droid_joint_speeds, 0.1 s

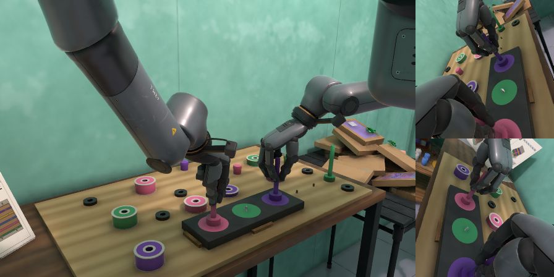R joints 13 57 -54 127 34 -47 10, 412 -90 98, 0 -1 -100, 56 83 0, 0, tips 17 38 122, 24 53 124, 6 57 124, -13 41 57. L joints 78 65 -125 112 -19 -4 91, 427 100 98, 1 0 -100, -41 91 0, 0, tips 17 -39 123, 24 -52 123, 6 -58 124, -14 -43 56. Torso joints 756. Camera -78 562 447, 72 -63 -31, -66 -75 0

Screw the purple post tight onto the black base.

[-0.77, -1.04, 0.21, -0.09, -2.05, -1.07, 1.84, 1.00, 0.000, 0.000, 0.000, 0.000, 0.000, 0.000, 0.000, 0.000, 0.000, 0.000, 0.000, 0.000, -0.02, -0.27, 0.25, -0.73, -0.34, 1.64, -1.02, 1.00, 0.000, 0.000, 0.000, 0.000, 0.000, 0.000, 0.000, 0.000, 0.000, 0.000, 0.000, 0.000, 0.000]
